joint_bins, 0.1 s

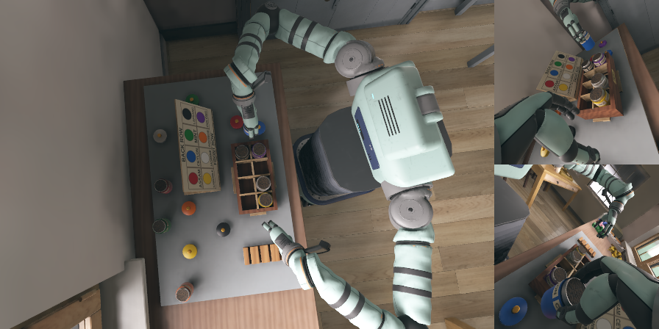R joints 69 66 -27 116 135 -99 9, 459 -151 172, -1 -1 -100, 9 100 -1, 43, tips 13 11 104, 18 66 105, 4 66 105. L joints 85 91 -56 123 125 -64 10, 474 200 164, 0 0 -100, -50 86 0, 59, tips 12 -3 104, 18 -75 105, 3 -75 105. Torso joints 139. Base. Camera 541 98 1105, -4 -14 -99, -96 27 0

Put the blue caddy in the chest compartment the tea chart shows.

142 113 117 117 120 127 135 89 128 128 128 128 128 128 128 128 128 128 128 128 128 128 128 128 190 128 128 128 128 128 128 128 128 128 128 128 128 128
